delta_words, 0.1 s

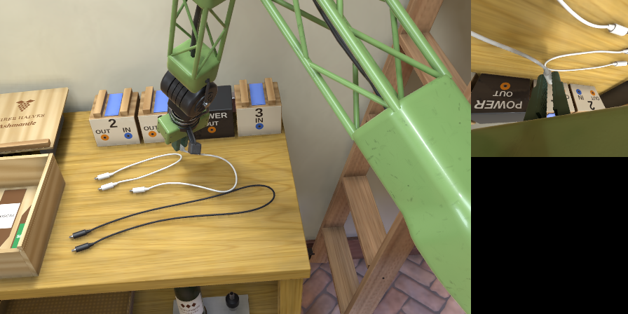R -182 788 904, -23 92 31, -81 -1 -59, 11. Base. Camera 1697, -4 68 74, 100 5 0

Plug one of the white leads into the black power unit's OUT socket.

R right 36 down 5 away 11 tipaway 1 cw 14 close 11 B500500500
